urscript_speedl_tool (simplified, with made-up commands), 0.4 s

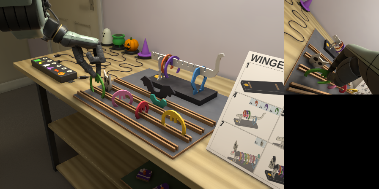R -169 358 905, 32 92 -23, 87 -18 47, 0, tips 18 46 148, 22 64 150, 8 53 82, -14 49 73. Base. Camera 464, 0 44 90, 100 1 0

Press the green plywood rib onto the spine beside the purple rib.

speedl(in_tool([-0.051, 0.085, -0.089, -0.12, 0.07, -0.34]), a=5)
rq_move(255)
set_thumb([0.002, 0.001, 0.000])
set_index([0.000, 0.000, 0.000])
set_middle([0.000, 0.000, -0.012])
set_ring([0.000, 0.005, -0.011])
set_base([0.000, 0.000, 0.000])
